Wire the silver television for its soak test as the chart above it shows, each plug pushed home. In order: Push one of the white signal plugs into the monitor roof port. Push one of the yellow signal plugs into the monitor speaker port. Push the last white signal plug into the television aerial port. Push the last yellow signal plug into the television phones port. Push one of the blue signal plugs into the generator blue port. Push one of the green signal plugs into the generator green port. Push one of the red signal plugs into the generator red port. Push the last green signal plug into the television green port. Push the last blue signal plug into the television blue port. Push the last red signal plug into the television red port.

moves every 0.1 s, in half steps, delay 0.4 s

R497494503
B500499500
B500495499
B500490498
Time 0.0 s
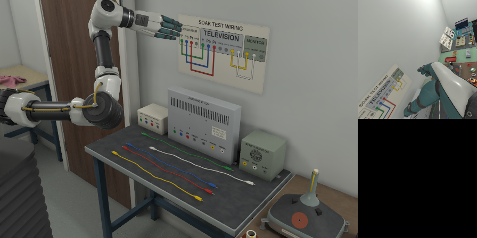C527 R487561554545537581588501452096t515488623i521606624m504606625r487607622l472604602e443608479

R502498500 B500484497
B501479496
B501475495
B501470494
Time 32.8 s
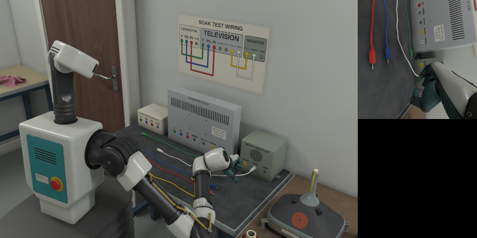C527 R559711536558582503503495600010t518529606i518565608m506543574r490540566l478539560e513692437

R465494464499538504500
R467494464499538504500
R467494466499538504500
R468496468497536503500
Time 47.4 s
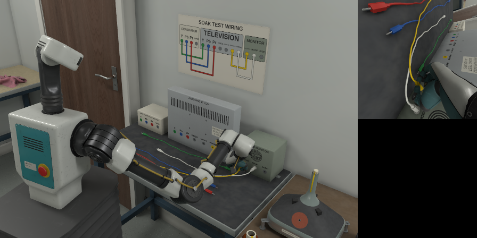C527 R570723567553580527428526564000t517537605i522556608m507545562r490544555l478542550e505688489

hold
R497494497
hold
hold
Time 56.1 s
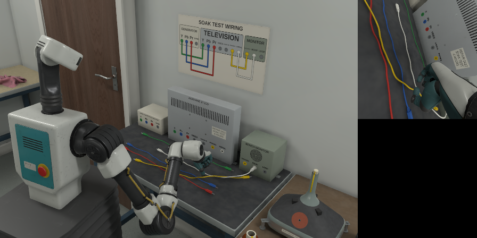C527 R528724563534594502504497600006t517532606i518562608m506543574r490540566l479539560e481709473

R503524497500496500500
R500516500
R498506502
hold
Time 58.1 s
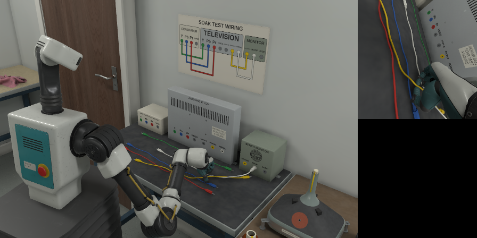C527 R531732563534594504497497600000t517533606i520550608m506543574r490540566l479539560e483708469

Rm500500497r500500497l501501497
Rm500500497
Ri505479483m500500497r500500497
Rt502519488i504482486m500500497r500501497l500500498
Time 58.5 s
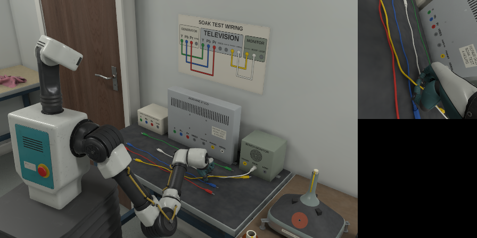C527 R531732562534594504497497600000t518538604i520549606m506543571r490540563l479539557e483708468

R493494505500502500500t501515492i503485490m500500497l500500498
R485492511502506500500t501511495i502488493m500500497r500501497l500500498
R477488521502510500500i502489493m500500497l500501498
R469484528500512502500r500501498
R467484529500514502500i502488492m500501498
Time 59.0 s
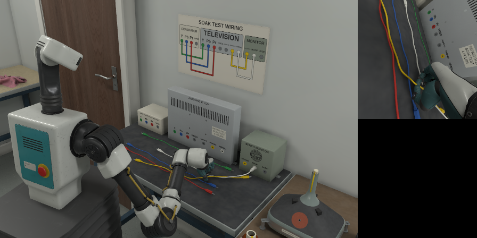C527 R531732562534594504497497600000t518538605i520549606m506543567r490540560l479540554e483708468

R472486524500512502500r499501499l500501499
R482490516500508500500m500502499r499501499
R490494506
Rr500501500
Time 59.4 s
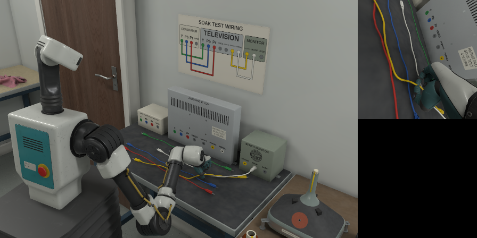C527 R526730567533594502504496600000t518537606i520549607m506543564r490542556l478541551e474713479

hold
R498496500
hold
hold
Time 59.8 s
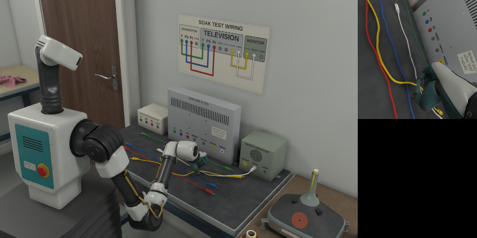C527 R523729570533595501509496599000t518537606i520549607m506545562r490543556l478542551e470715483

hold
hold
hold
hold
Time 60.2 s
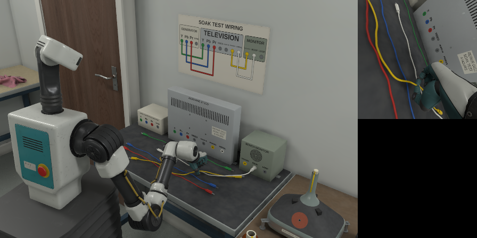C527 R523729570533594501509496600000t518537606i520549607m506545562r490543556l478542551e470715483

R492496508500502500500
R482496518500506502500
R471496530500508502500
R462496541502510502500
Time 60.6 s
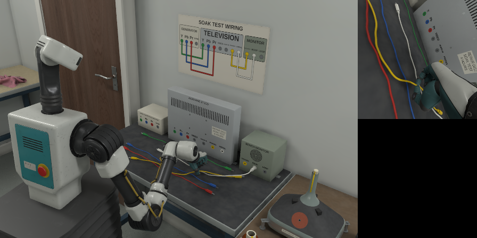C527 R523729570533595501509496600000t518537606i520549607m506545562r490543556l478542551e470715483

R459496546501512504500
R457496546501514504500
R459496544502514502500
R462496543502514502500
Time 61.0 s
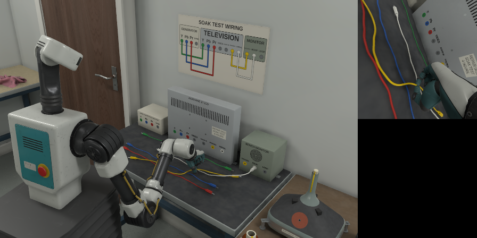C527 R519729574531595499513496599000t518537606i520549607m506545562r490543556l478542551e465716490

R465500539499512504500
R468504534499512504500
R476504523502510502500
R484502515502506500500
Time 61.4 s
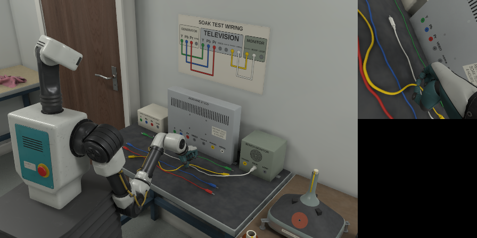C527 R510729585528596497524496597000t518537606i520549607m506546562r490543556l478542551e449715506

R492500506
R496498501500502500500
R498498500
hold
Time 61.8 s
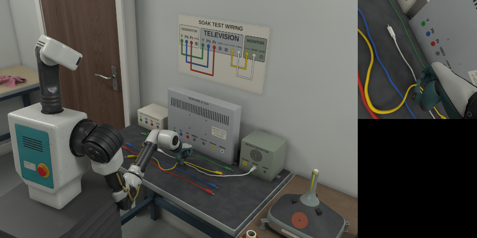C527 R505730591526597495531496595000t517537606i520549607m506546562r490543556l478542551e443713512

hold
hold
hold
hold
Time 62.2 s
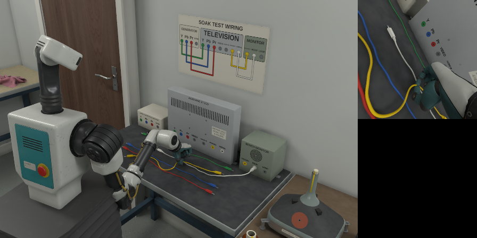C527 R505731591526597495532496595000t518537606i520549607m506546562r490543556l478542551e442713512

hold
hold
hold
hold
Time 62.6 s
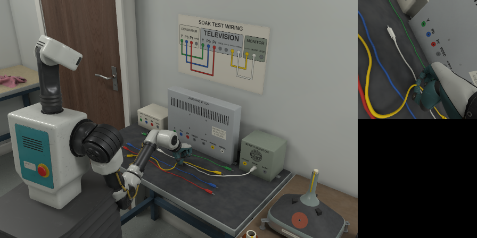C527 R505730591526597495532496595000t517537606i520549607m506546562r490543556l478542551e442713512

hold
Rt501510494i502491493m500499501r500500501l500500501
Rt501502498i500502498m500499505r500498503l500500503
Rt500492501i498514500m500499506r500499505l500499505
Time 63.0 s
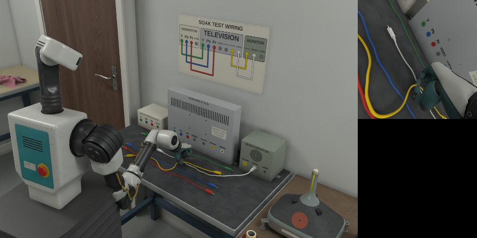C527 R505730591526597495532496595000t518537606i520549607m506546562r490543556l478542551e442713512

Rt500488502i498519501m500499506r500498505l501498504
Rt500486503i497519501r500499504l500499503
Rt500493501i499509501m500500506r500500502
Rt500498499i500502500m500500505r500500502l500500502
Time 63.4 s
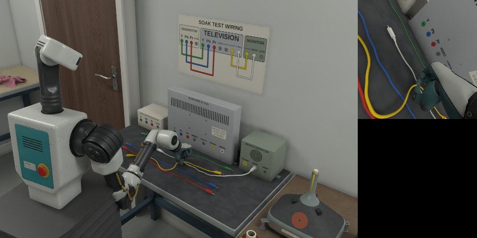C527 R505730591526597495532496595000t517537605i520551606m506544565r490542558l478542552e442713512

Rt500501499r500500502
Rr500500502
Ri500499500r500500502l501500501
R497494497
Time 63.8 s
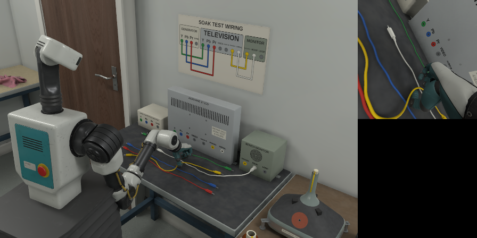C527 R505731591526597495532496595018t517524608i517570608m506544572r490541562l478540556e442713512

R497492495
R497486493r500499501l500499501
R498476491498502498500
R503464488497502493500
R513458487496504489500
R531466480495506487500
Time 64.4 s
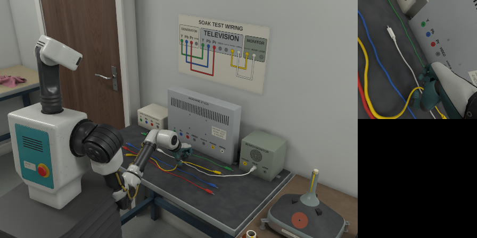C527 R505730590526597495532496595016t517525607i517568608m506544574r490541565l479540558e442713512

R551480474495506487500l501500501
R567492468495504487500
R573496467495504487500
R575498466495506487500
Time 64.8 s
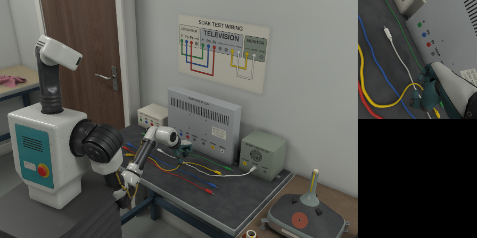C527 R507723588531595493534496594016t517525607i517568608m506544574r490540566l478539559e443713513

R573498467495506487500
R571498465495506487500
R571498465495506487500
R566498470494504488500
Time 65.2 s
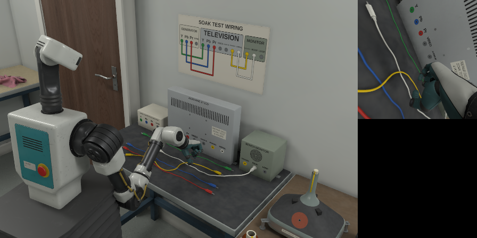C527 R522722581539591488537497593016t517525607i517568608m506544574r490540566l479539560e455713508

R550496478496502491500
R530496486499502494500
R510496494
hold
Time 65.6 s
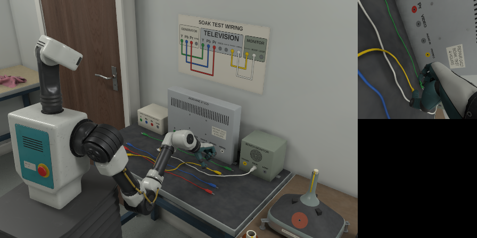C527 R538722574546587482540497591016t517525607i517568608m506544574r490540566l479539560e467713501

hold
hold
Rt500504500i500496500
Rt501507498i501494498m500500499r500501499l500500499
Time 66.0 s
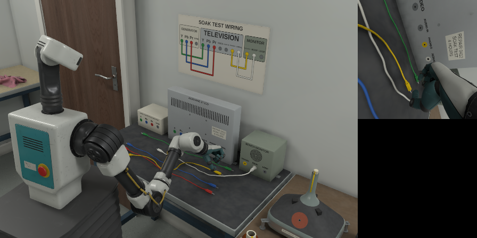C527 R544722572549585481541497591016t517525607i517568608m506544574r490540566l479539560e470712499

Rt500503500i500497500m499500500r500501500l500500499
Rt501507497i501493497m500500499r500500499
Rt500499501i500501501m500500501r500500501l500500501
Rt500504498i501493498m500500499r500500499l500500499
Rt500497502i500503502m500500501r500500501l500500501
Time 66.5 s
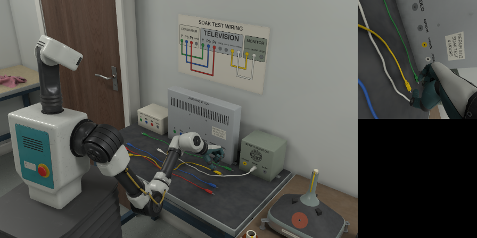C527 R544722572549585481541496591011t517528606i518565607m506544574r490540566l479539560e470712499

Ri499502501
Rl500500501
Rt500498500
Ri500501500
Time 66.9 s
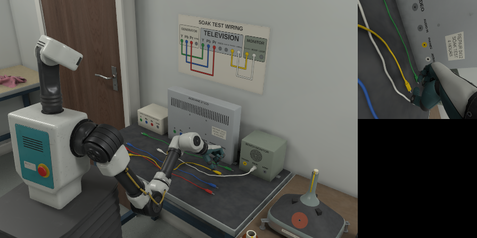C527 R544722572549585481541497591005t518533605i518561606m506543573r490540566l479539559e470712499

R498498498
R500502498500508500500
R500508498498516500500
R500516500498524498500
R502520498500530498500
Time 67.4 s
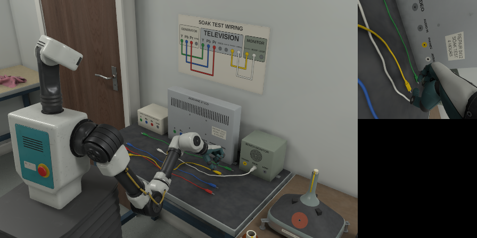C527 R544722572549585481541496591010t518529606i518564608m506543574r490540566l478539560e470712499

R502522498500526498500
R502522498500520500500
R498520498500510500500
R498518498
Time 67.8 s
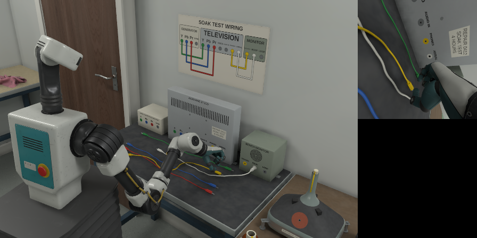C527 R544725571547585474553497585010t518529606i518565608m506543574r490540566l478539560e468712502

R498514500
R498510500
hold
hold
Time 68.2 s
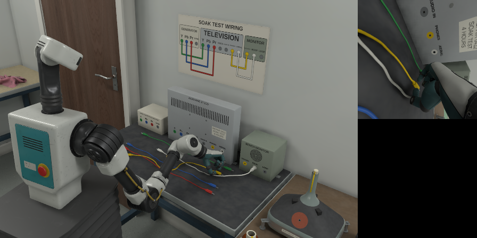C527 R545730571543585469563497578010t518529606i518565608m506543574r490540566l478539560e466712505

Rt501500501
hold
Rt501504501i501495500
hold
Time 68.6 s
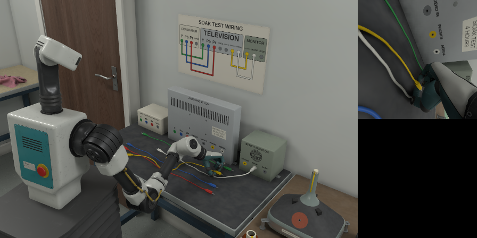C527 R545732571543585469563496578010t517529606i518565607m506543574r490540566l478539560e465712505

hold
Rt501504500i501495500
hold
Ri501495500
Rt500497500i500495500
Ri500495500
